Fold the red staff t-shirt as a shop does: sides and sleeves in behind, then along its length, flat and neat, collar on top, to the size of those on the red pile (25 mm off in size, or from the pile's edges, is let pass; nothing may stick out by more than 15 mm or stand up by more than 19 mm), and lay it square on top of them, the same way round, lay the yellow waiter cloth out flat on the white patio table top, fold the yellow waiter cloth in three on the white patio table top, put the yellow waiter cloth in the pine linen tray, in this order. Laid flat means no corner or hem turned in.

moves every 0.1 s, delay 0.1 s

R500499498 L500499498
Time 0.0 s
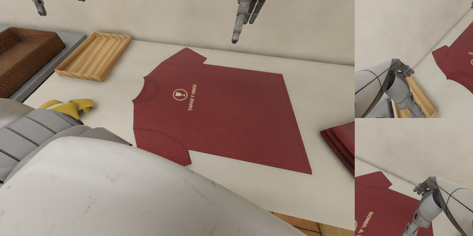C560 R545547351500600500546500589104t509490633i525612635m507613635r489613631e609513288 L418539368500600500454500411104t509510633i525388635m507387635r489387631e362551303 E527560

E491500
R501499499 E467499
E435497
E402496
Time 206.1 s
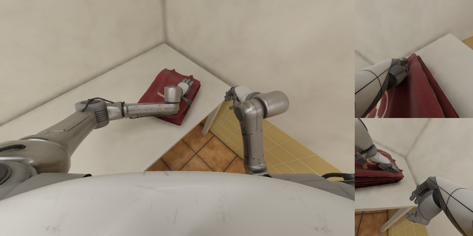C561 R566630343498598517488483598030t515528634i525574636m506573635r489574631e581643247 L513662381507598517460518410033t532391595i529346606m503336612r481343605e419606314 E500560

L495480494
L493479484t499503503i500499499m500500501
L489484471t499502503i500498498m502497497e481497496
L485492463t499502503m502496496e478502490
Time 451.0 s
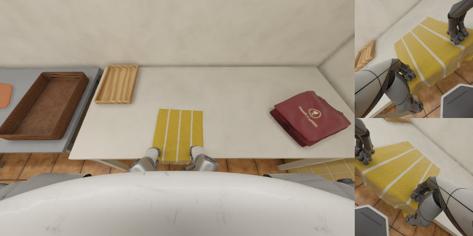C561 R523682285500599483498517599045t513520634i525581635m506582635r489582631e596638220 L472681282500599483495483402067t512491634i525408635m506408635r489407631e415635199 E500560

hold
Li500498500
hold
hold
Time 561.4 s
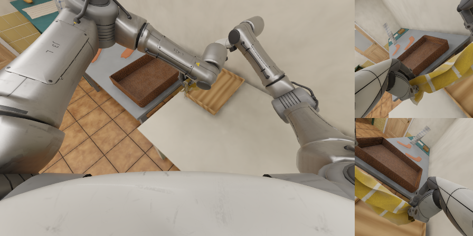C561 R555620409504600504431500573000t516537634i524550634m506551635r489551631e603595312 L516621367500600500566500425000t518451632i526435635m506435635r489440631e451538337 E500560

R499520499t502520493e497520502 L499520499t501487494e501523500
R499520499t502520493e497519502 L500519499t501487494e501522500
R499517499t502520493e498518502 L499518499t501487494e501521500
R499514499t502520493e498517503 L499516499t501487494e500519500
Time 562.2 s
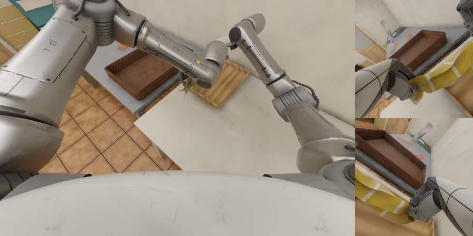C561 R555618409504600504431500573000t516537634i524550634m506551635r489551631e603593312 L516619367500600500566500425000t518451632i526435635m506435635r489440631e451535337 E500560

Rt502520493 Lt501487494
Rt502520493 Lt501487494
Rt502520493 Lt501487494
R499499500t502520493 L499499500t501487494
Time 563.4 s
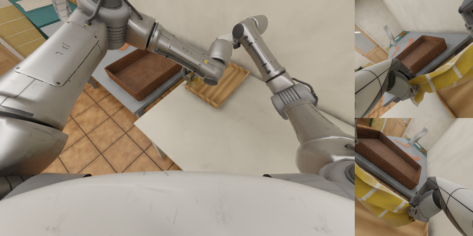C561 R560619420499599512431490572000t516537634i524550634m506551635r489551631e600590315 L520619378494600508567510426000t518451632i526435635m506435635r489440631e461539335 E500560

R509500520506499502500t502520493 L509501520505500503500t501487494
R509500520506499502500t502520493 L509501520505500503500t501487494e522508495
R509501520506499502500t502520493e488491510 L509501520506500503500t501487494e524509494
R508502519506499503500t502520493e487492512 L509502520506500503500t501487494e524513493
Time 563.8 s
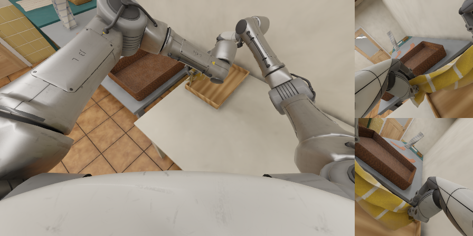C561 R564621430494598520430482569000t516537634i524550634m506551635r489551631e596588319 L524621388489598514567518428000t518451632i526435635m506435635r489440631e470543333 E500560

R508504519506499503500t502520493 L509505519506499503500t501487495
R507504518506500503500t502520493 L507505518506499503500t501487495
R503509513505500503500t502520493 L504509513505500503500t501487494
R501509508504500503500t502520493 L502509508504501503500t501487494e512522493
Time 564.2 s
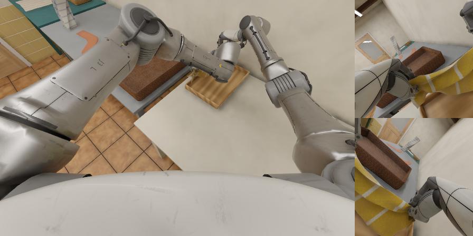C561 R567623439489596527430473567000t516537634i524550634m506551635r489551631e591583323 L528622397484596521567527430000t518451632i526435635m506435635r489440631e479548330 E500560

R500507503t502520493 L501508503503501501500t501487494e506521496
R499504500501500500500t502520493 L499505501502500500500t501487494e503515497
Rt502520493 Lt501487494e503509498
Rt502520493 L499499498501500500500t501487494
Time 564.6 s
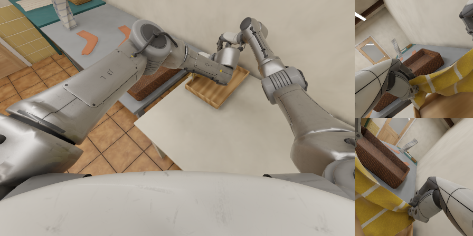C561 R568626441487595530431470566000t516537634i524550634m506551635r489551631e589582324 L529626399482595524566530431000t518451632i526435635m506435635r489440631e480554329 E500560

Rt502520493 Lt501487494
Rt502520493 Lt501487494
Rt502520493 Lt501487494
Rt502520493 L498499499t501487495
R498497497t502520493 Lt501487495
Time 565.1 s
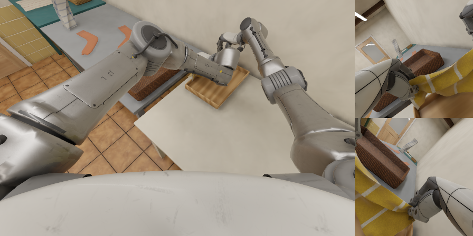C561 R568626441487595530431470566000t516537634i524550634m506551635r489551631e589582324 L529625399482595525566531431000t518451632i526435635m506435635r489440631e480554329 E500560

R498497496t502520493 Lt501487494
Rt502520493 Lt501487494
Rt502520493 Lt501487494
Rt502520493 Lt501487494
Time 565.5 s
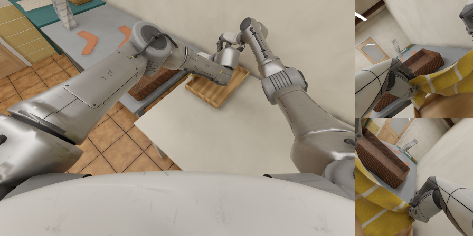C561 R568626441487595530431470566000t516537634i524550634m506551635r489551631e590583324 L529626399482595525566531431000t518451632i526435635m506435635r489440631e480554329 E500560

Rt502520493 Lt501487494
Rt502520493 Lt501487494
Rt502520493 Lt501487494
Rt502520493 Lt501487494
R498497498t502520493 L498498499t501487494
R497496499t502520493 L497497500t501487494e501508500
R495493500t502520493 L496495501t501487495e497509500
R495492500t502520493 L495495501t501487495e496506500
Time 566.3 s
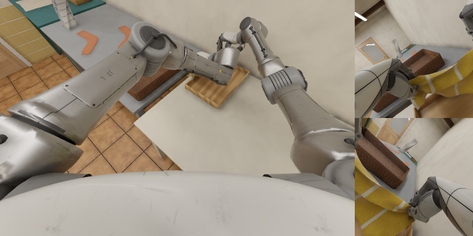C561 R567624442487595530431470566000t516537634i524550634m506551635r489551631e589582324 L528625399482595525566531431000t518451632i526435635m506435635r489440631e478555329 E500560

R498493498501500501500t502520493 L497496498t501487494e500505500
R502497494t502520493 L501498495t501487494
R506499491t502520493 L506500493t501487494
R507500489t502520493 L509501491t501487494
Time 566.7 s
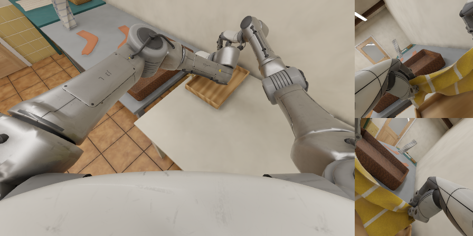C561 R568623441486594531431469565000t516537634i524550634m506551635r489551631e591583323 L529624398482595525566531431000t518451632i526435635m506435635r489440631e479556329 E500560

R508503489t502520493 L508503490t501487494
R508503489t502520493 L507503490t501487494
R508503489499500499500t502520493 L507503490499500500500t501487494
R508503490t502520493 L508503490499500499500t501487494
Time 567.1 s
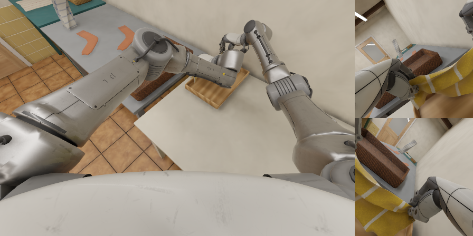C561 R572625437487594530431469566000t516537634i524550634m506551635r489551631e596587319 L533626395482595524566530431000t518451632i526435635m506435635r489440631e482557328 E500560

R508503490498500498500t502520493 L508504490499500499500t501487494
R508503490498500498500t502520493 L508504490498500498500t501487494
R507503490498500498500t502520493 L508504490498500498500t501487494
R507504490t502520493 L507504491498500498500t501487494
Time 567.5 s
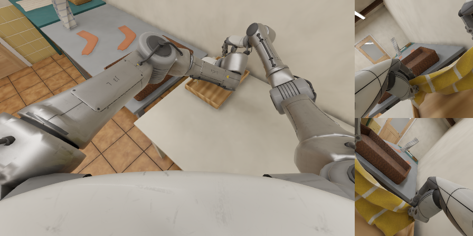C561 R576627433489595528430473566000t516537634i524550634m506551635r489551631e599589317 L537628391484596522566527430000t518451632i526435635m506435635r489440631e484559326 E500560

R507504491498500498500t502520493 L507504491498500498500t501487495
R508504491498500498500t502520493 L507504491498500498500t501487495
R507504491498500498500t502520493 L506504492498500498500t501487494
R505503492498501498500t502520493 L505503493498500498500t501487494
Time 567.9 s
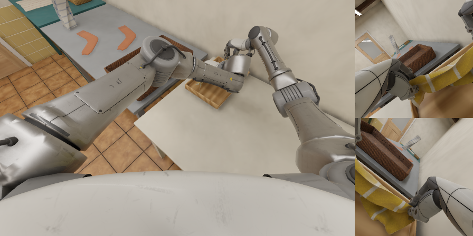C561 R580630430492596525430476567000t516537634i524550634m506551635r489551631e602590314 L541631387486597519567523429000t518451632i526435635m506435635r489440631e486561325 E500560

R503502495498501498500t502520493 L503502494499501498500t501487494
R501500496t502520493 L501501496t501487494
R499499497t502520493 L499500498499500499500t501487494
Rt502520493 Lt501487494
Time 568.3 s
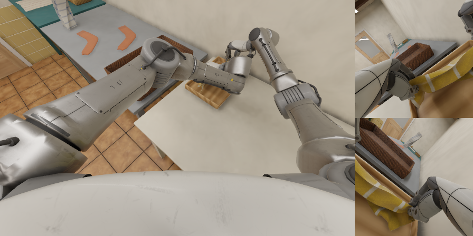C561 R581631428494597523430479568000t516537634i524550634m506551635r489551631e603591314 L542632386488598517567521429000t518451632i526435635m506435635r489440631e486561325 E500560

Rt502520493 Lt501487494
R499498499t502520493 Lt501487494
Rt502520493 Lt501487494
Rt502520493 Lt501487494
Rt502520493 Lt501487494
Rt502520493 Lt501487494
R499498499t502520493 Lt501487494
Rt502520493 Lt501487495
Rt502520493 Lt501487495
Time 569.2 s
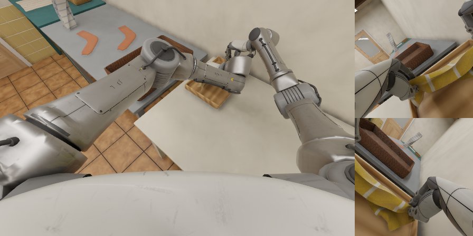C561 R581631429494597523430479568000t516537634i524550634m506551635r489551631e602590314 L542632386489598517567520429000t518451632i526435635m506435635r489440631e486561325 E500560

Rt502520493 Lt501487494
Rt502520493 Lt501487494
Rt502520493 L499497499501500500500t501487494
R498496499t502520493 L498495499t501487494
R497492499501500500500t502520493 L497492499501500501500t501487494e502495499
R495488499502499500500t502520493 L495488500501499501500t501487494e502492500
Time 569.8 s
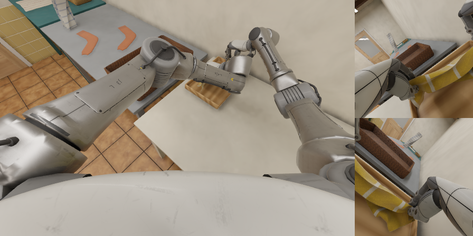C561 R580630429493597524430478568000t516537634i524550634m506551635r489551631e602590314 L542630386488598518567521429000t518451632i526435635m506435635r489440631e486560325 E500560

R493485500502499501500t502520493 L493484501502499502500t501487494
R491482502503500501500t502520493 L491481502502499502500t501487494
R490482503503500501500t502520493 L489481503502500502500t501487494
R488483503503499501500t502520493 L487482503503500502500t501487494
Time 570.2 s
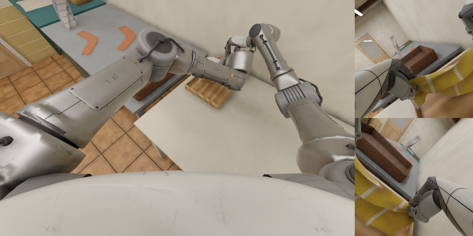C561 R577623430492596528430475567000t516537634i524550634m506551635r489551631e602589314 L538623388485597521567525430000t518451632i526435635m506435635r489440631e483555328 E500560

R486485504504499500500t502520493 L486485504503499502500t501487494
R485487505504500500500t502520493 L485486506502499502500t501487495
R483488505504500501500t502520493 L484488507502500503500t501487495
R482489506504499501500t502520493 L483489507502500503500t501487494
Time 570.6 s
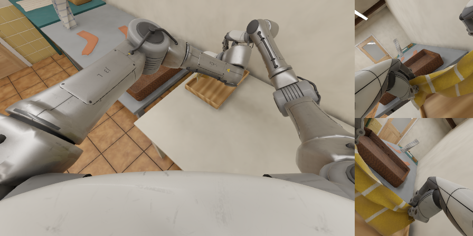C561 R571618433491594533430471565000t516537634i524550634m506551635r489551631e600589316 L532617391482595524566530432000t518451632i526435635m506435635r489440631e478551330 E500560

R482490506504499500500t502520493 L481491507502500502500t501487494e491493505
R481491507504500500500t502520493 L481492507502500502500t501487494
R481494507504500500500t502520493 L481493507t501487494
R481496508503500499500t502520493 L481495508501500501500t501487494
